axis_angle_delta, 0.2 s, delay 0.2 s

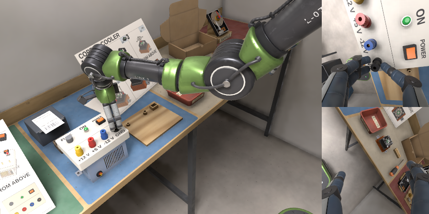R 491 -79 217, 57 14 -81, 80 -30 51, 126, tips 0 -75 146, 12 74 147, -12 74 147. L 588 530 144, -23 4 -97, 95 -19 -23, 21, tips 0 20 145, 12 -18 147, -12 -18 146. Base. Camera -30 727 703, 66 -41 -63, -57 -82 -7

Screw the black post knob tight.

right position: 0.0 0.0 0.0; index: 0.0 0.0 0.0; middle: 0.0 0.0 0.0
left position: 0.2 0.0 0.0; rotation: 0.02 -0.02 1.00 32.1; gripper: 2.1; thumb: 0.0 0.0 0.0; index: 0.0 0.0 0.0; middle: 0.0 0.0 0.0
base: 0.0 0.0 0.0
